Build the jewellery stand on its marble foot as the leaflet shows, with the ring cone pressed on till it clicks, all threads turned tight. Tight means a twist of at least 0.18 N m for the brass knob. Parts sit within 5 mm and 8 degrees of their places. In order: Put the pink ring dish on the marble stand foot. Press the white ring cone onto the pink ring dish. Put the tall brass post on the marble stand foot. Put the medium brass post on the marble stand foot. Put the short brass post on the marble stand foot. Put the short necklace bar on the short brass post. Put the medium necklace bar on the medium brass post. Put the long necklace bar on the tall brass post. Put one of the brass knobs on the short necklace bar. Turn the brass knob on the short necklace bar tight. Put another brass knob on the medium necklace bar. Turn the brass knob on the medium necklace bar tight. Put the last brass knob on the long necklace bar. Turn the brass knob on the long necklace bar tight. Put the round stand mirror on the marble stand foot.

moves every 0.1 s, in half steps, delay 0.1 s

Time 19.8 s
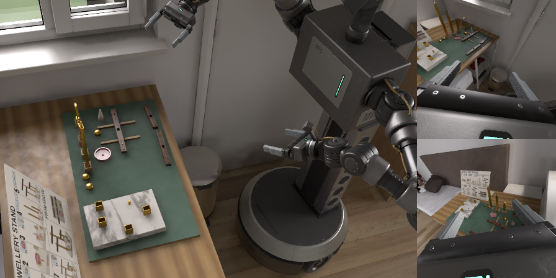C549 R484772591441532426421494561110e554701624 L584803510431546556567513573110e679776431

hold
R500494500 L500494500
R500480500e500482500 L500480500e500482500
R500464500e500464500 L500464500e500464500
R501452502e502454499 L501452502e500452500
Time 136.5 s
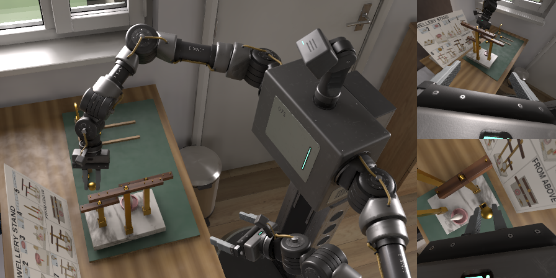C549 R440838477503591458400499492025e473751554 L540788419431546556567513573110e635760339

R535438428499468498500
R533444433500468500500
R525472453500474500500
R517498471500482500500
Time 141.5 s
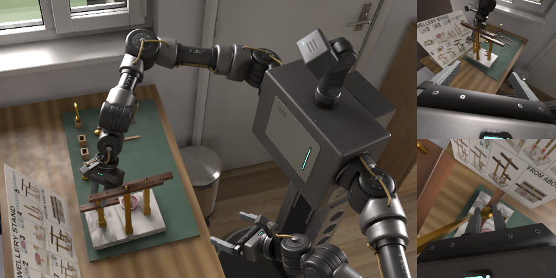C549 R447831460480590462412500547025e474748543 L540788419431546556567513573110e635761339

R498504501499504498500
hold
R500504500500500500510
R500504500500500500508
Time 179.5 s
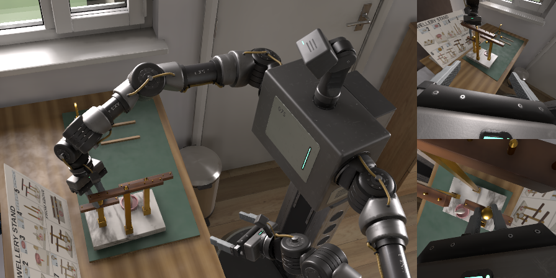C549 R449832460535590474440500420024e479752513 L540788419431546556567513573110e635761339

R497502499502572499500
R496502502499582498500
R495500503497582499500
R496500500499580498500
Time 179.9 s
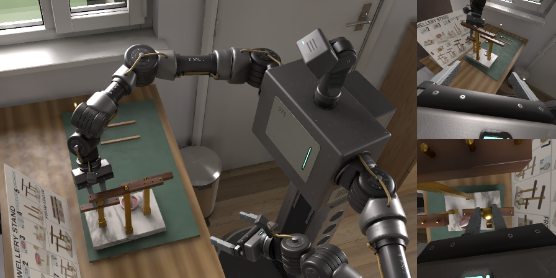C549 R449832460517591461409499459024e474754533 L540788419431546556567513573110e635761339

R497500499501582497500
R499500498501580497500
R498500501499580498500
R498500501499580498500
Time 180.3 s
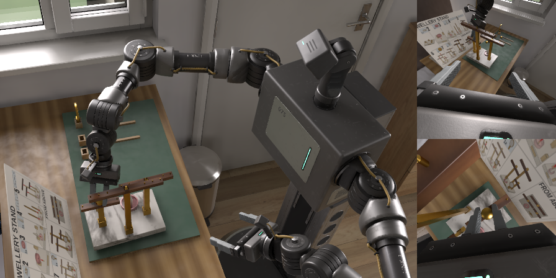C549 R448832460492591458401499516024e473760546 L540788419431546556567513573110e635761339

R498500501499562498500
R502500499499532498500
R502500499499510498500
hold
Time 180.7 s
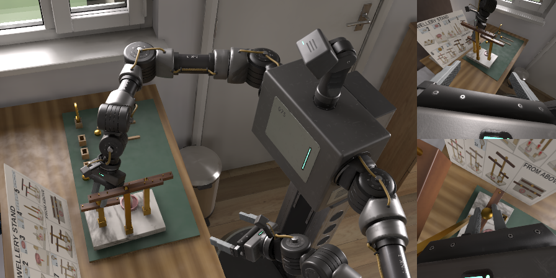C549 R447832460478590463413499550024e473762545 L540788419431546556567513573110e635761339

hold
R503500501499500498510
R503500501499500498508
hold
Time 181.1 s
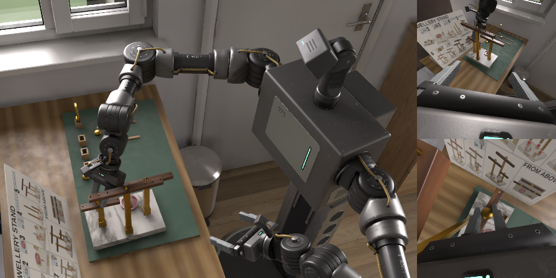C549 R447832460478590463413499550033e473762545 L540788419431546556567513573110e635761339

hold
R500500500500480500500
R502500499500442500500
R503500501500416500500
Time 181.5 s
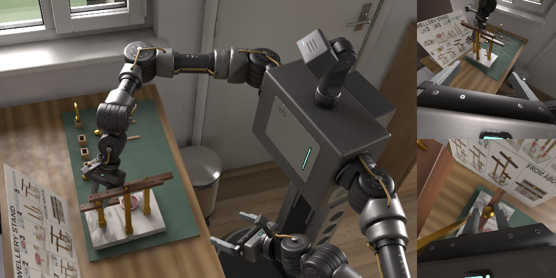C549 R448832460483590461408500540032e473762546 L540788419431546556567513573110e635761339

R504500500499406498500
R506498499499404498500
R506500499500404500500
R506500499500404500500
